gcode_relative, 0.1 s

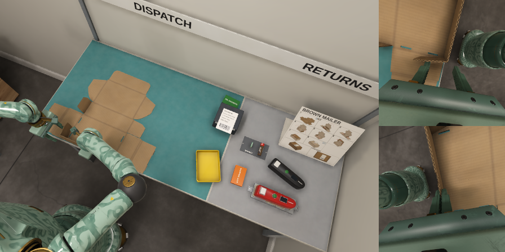R 451 -41 65, -1 27 -96, 100 -2 -1, 3. L 460 140 65, 0 -25 -97, -100 1 -1, 56. Base. Camera 278 -531 1235, 36 10 -93, 38 -92 5

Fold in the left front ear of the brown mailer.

T1 G91 G1 X0.0 Y0.0 Z0.0 A0.0 B0.0 C0.0 S0.4
T2 G91 G1 X0.3 Y-15.0 Z0.1 A-0.2 B0.1 C0.0 S34.8
